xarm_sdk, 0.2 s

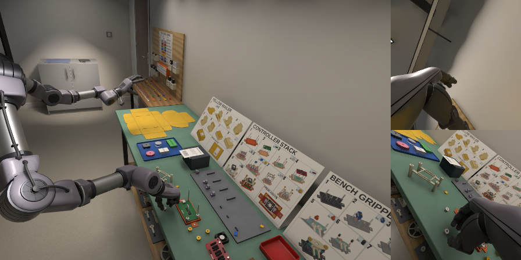R 397 -518 38, 0 0 -100, 100 -1 0, 20, tips 15 29 124, 22 64 125, 5 64 125, -11 40 66, -27 38 59. L 817 217 288, 97 4 -23, -23 26 -94, 96, tips 15 12 123, 26 -105 124, 5 -106 125, -16 -106 122, -40 -102 103. Base. Camera -76 -1029 727, 69 57 -44, 66 -75 7
right.set_servo_cartesian([397.4, -517.9, 38.1, -179.9, 0.1, 89.3])
right.set_gripper_position(178)
right.move_thumb(15.2, 29.3, 124.1)
right.move_index(22.0, 64.2, 125.3)
right.move_middle(5.0, 64.5, 125.4)
right.move_ring(-11.3, 39.9, 66.1)
right.move_little(-27.1, 37.8, 59.4)
left.set_servo_cartesian([817.1, 217.4, 288.2, -103.5, 15.1, -91.4])
left.set_gripper_position(850)
left.move_thumb(15.1, 12.0, 123.1)
left.move_index(25.9, -105.5, 124.4)
left.move_middle(5.0, -106.2, 125.3)
left.move_ring(-16.1, -106.3, 121.7)
left.move_little(-39.7, -102.1, 103.2)
base.move(0.0, 0.0, 0.0)

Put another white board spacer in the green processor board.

right.set_servo_cartesian([399.8, -512.5, 26.1, -179.9, 0.1, 89.3])
right.set_gripper_position(175)
right.move_thumb(15.3, 29.2, 124.0)
right.move_index(21.9, 64.1, 125.3)
right.move_ring(-11.3, 39.9, 66.2)
right.move_little(-27.1, 37.8, 59.5)
left.set_servo_cartesian([817.1, 217.5, 288.4, -103.5, 15.1, -91.4])
left.move_thumb(15.0, 12.0, 123.1)
left.move_index(25.9, -105.4, 124.4)
base.move(-0.1, 0.0, 0.0)
